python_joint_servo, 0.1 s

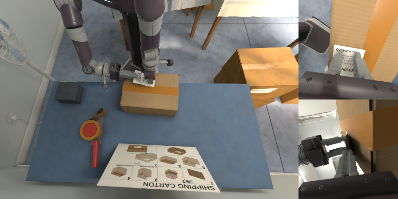R joints -39 83 42 23 -86 -71 -58, 311 284 167, -41 88 -25, 12 -22 -97, 0. L joints 39 42 37 108 4 -7 -108, 274 367 155, 0 1 -100, 90 43 1, 30. Torso joints 913. Base. Camera 581 558 825, -28 -19 -94, -52 85 -2
right.servo_j([-0.678, 1.454, 0.729, 0.407, -1.500, -1.237, -1.015])
right.gripper.move(0.000)
left.servo_j([0.686, 0.729, 0.639, 1.881, 0.070, -0.120, -1.886])
left.gripper.move(0.030)
torso.move(0.913)
base.move(0.000, 0.000, 0.000)

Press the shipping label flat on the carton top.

right.servo_j([-0.676, 1.481, 0.709, 0.395, -1.508, -1.230, -1.010])
left.servo_j([0.679, 0.755, 0.647, 1.857, 0.059, -0.130, -1.866])
